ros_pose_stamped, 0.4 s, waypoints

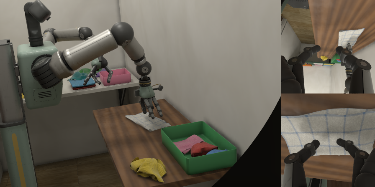R 537 -74 49, 0 3 -100, 17 -99 -3, 37, tips 0 -28 145, 23 102 129, 0 27 147, -23 102 129. L 383 191 185, 0 -57 -82, 100 -1 0, 34, tips 0 27 145, 23 -102 129, 0 -25 147, -23 -101 131. Base. Camera -3 -1859 686, 27 92 -27, 95 -30 -9
right_pose: {position: {x: 0.5373, y: -0.0736, z: 0.0487}, orientation: {x: -0.996, y: -0.084, z: 0.001, w: 0.014}}
right_gripper: {position: 0.0371}
right_thumb: {thumb_x: 0.0000, thumb_y: -0.0282, thumb_z: 0.1450}
right_index: {index_x: 0.0230, index_y: 0.1025, index_z: 0.1292}
right_middle: {middle_x: 0.0000, middle_y: 0.0265, middle_z: 0.1470}
right_ring: {ring_x: -0.0230, ring_y: 0.1023, ring_z: 0.1292}
left_pose: {position: {x: 0.3825, y: 0.1911, z: 0.1847}, orientation: {x: 0.677, y: 0.672, z: -0.212, w: 0.213}}
left_gripper: {position: 0.0335}
left_thumb: {thumb_x: 0.0000, thumb_y: 0.0265, thumb_z: 0.1452}
left_index: {index_x: 0.0230, index_y: -0.1023, index_z: 0.1290}
left_middle: {middle_x: 0.0000, middle_y: -0.0247, middle_z: 0.1468}
left_ring: {ring_x: -0.0230, ring_y: -0.1011, ring_z: 0.1306}
base: {forward: 0.0000, left: 0.0000, turn_left: 0.000}

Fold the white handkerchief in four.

right_pose: {position: {x: 0.5360, y: -0.0735, z: 0.0188}, orientation: {x: -0.996, y: -0.093, z: 0.002, w: 0.013}}
right_gripper: {position: 0.0372}
right_index: {index_x: 0.0230, index_y: 0.1027, index_z: 0.1298}
right_middle: {middle_x: 0.0000, middle_y: 0.0260, middle_z: 0.1469}
right_ring: {ring_x: -0.0230, ring_y: 0.1020, ring_z: 0.1293}
left_pose: {position: {x: 0.3827, y: 0.1906, z: 0.1845}, orientation: {x: 0.677, y: 0.672, z: -0.212, w: 0.213}}
left_gripper: {position: 0.0329}
left_thumb: {thumb_x: 0.0000, thumb_y: 0.0261, thumb_z: 0.1449}
left_index: {index_x: 0.0230, index_y: -0.1024, index_z: 0.1289}
left_middle: {middle_x: 0.0000, middle_y: -0.0242, middle_z: 0.1472}
left_ring: {ring_x: -0.0230, ring_y: -0.1033, ring_z: 0.1284}
base: {forward: 0.0001, left: 0.0001, turn_left: 0.000}
